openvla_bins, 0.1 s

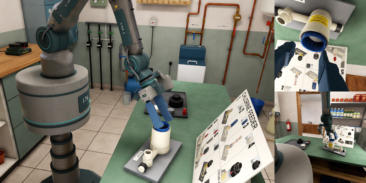R 118 106 866, 48 88 3, 54 -32 78, 60. Camera 1386, 3 -92 -40

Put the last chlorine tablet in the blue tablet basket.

129 128 128 128 128 128 169
